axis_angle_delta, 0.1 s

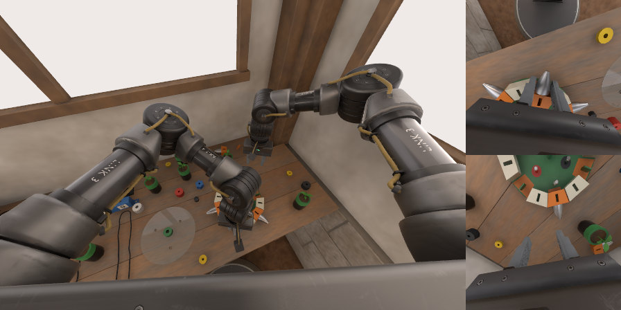R 544 -123 971, 0 0 -100, 20 98 0, 50. L 292 -21 900, 0 0 -100, 19 98 0, 29. Base. Head -3 50. Camera 127 -4 1522, 64 -3 -77, -5 -100 0

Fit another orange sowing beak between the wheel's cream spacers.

right position: 0.0 0.0 0.0
left position: 0.0 0.0 -0.6; rotation: -0.34 -0.62 0.71 0.1; gripper: 2.7
base: 0.0 0.0 0.0
head: 0.1 0.0
